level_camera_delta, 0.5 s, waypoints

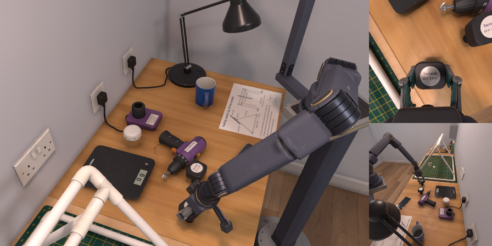R 54 868 538, -26 93 27, 72 0 70, 59. Camera 922, 3 70 72, 100 -4 0

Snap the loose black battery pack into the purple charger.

R484417537499494499491
